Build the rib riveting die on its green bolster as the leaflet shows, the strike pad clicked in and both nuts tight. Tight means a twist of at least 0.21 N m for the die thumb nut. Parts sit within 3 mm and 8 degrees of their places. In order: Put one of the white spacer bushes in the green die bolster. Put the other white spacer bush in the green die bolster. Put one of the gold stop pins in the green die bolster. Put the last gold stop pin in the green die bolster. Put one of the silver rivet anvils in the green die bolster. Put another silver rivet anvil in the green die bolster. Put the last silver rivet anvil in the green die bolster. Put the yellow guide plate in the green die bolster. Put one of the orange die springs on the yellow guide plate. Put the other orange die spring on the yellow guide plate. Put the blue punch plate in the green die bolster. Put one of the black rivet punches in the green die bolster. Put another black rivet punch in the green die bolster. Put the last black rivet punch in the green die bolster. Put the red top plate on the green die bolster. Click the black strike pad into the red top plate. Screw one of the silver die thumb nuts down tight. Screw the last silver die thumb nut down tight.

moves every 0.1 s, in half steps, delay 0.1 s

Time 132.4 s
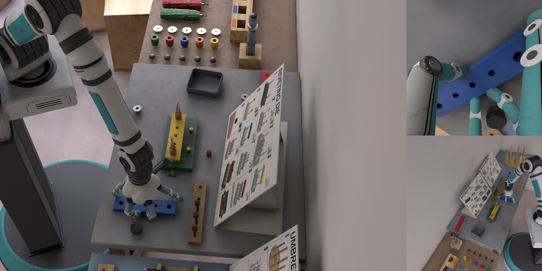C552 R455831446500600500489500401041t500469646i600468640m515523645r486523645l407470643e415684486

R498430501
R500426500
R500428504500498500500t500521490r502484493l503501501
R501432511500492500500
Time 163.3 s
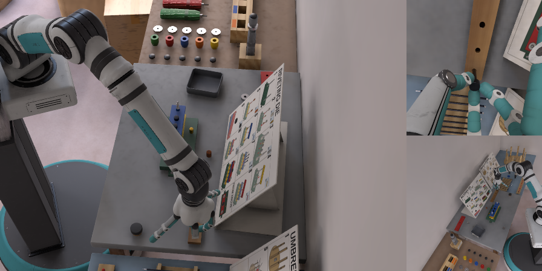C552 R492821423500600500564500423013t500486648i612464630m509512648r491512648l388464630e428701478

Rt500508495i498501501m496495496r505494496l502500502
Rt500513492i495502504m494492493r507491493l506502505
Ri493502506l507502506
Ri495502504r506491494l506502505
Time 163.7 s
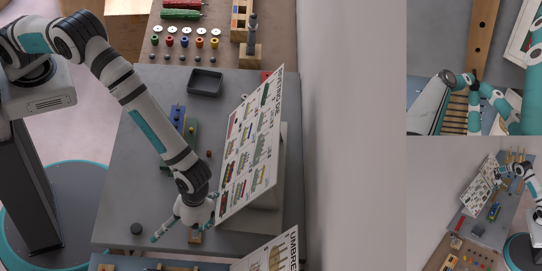C552 R492821423500600500564500423011t500488646i605466636m509512646r492511646l392465634e428701478

Ri497501503l506502505
Ri497501502l506502505
R498494501l506502504
R498478501i498500501l503501502
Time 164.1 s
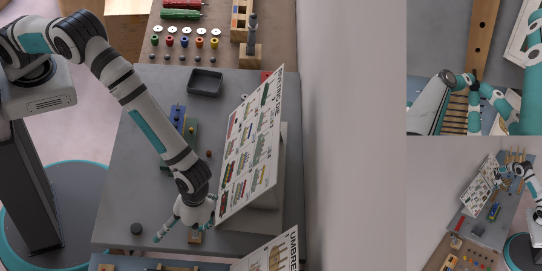C552 R492821423500600500564500423011t500488646i600468640m508512646r492511646l399467640e428701478

R497460504i497501502l502500501
R496450515500496500500i497501502l503501502
R497452535500490500500
R500458567500482500500
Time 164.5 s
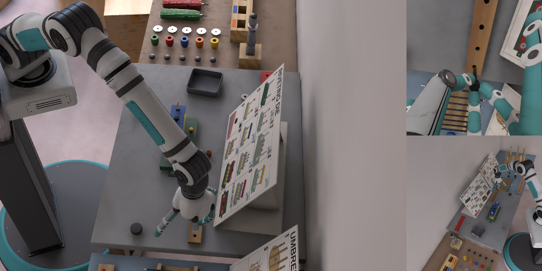C552 R492812426500600500567500426011t500488646i597469642m508512646r492511646l403468642e426695482

R501468596500474500500
R501472614500468500500
R499470619500466500500
R496468621501466502500
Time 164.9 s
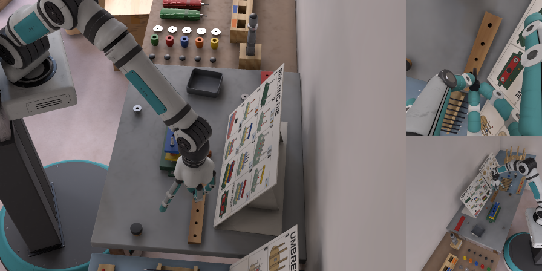C552 R492806449500600499582499442011t500488646i597469642m508512646r492511646l404469642e422684495

R492470623501466502500
R485470622502464499500
R477470619502464499500
R460470612503464501500
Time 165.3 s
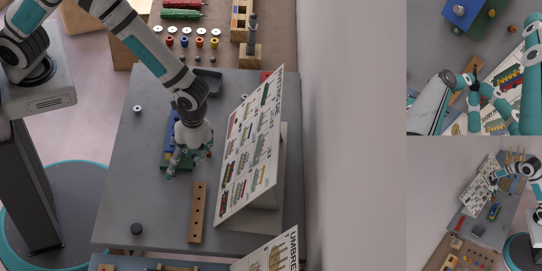C552 R490800475501600499594499466011t500488646i597469642m508512646r492511646l404469642e416674508

R445472604501464502500
R440476586501470502500
R444484566503476501500
R462502539503484501500
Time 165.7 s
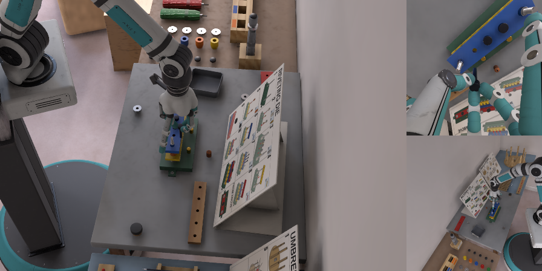C552 R478795494500600499599500488011t500488646i597469642m508512646r492511646l404469642e404667517

R479516520
R492516506500498500500
hold
hold
